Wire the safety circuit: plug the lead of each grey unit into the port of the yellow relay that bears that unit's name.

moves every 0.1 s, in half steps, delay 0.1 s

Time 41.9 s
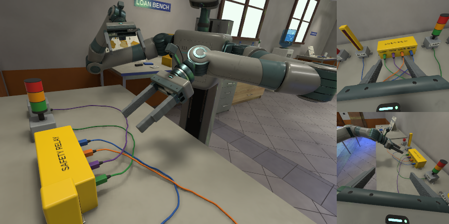C525 R459527449536551422407513465128e392561529 L479560354434557451440500580080e608526375

hold
hold
hold
hold
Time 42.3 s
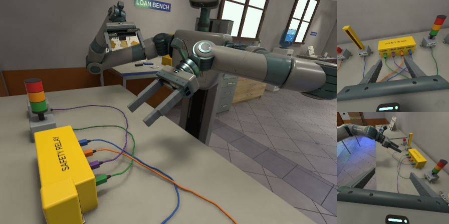C525 R458528449536551422407514466128e392561529 L483556357434557451440500580080e611524376

hold
hold
hold
hold
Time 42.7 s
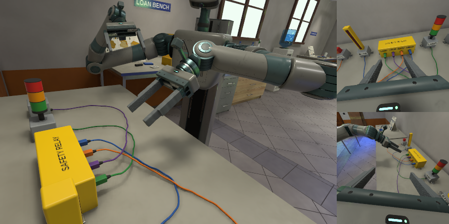C525 R459528449536551422407513465128e392561529 L483556357434557451440500580080e611524376

hold
hold
hold
hold
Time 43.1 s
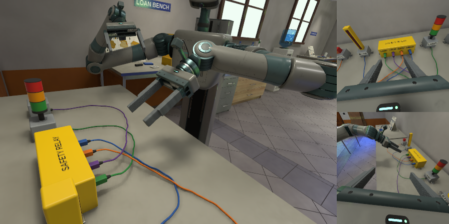C525 R459528449536551422407513465128e392561529 L483556357434557451440500580080e611524376

done
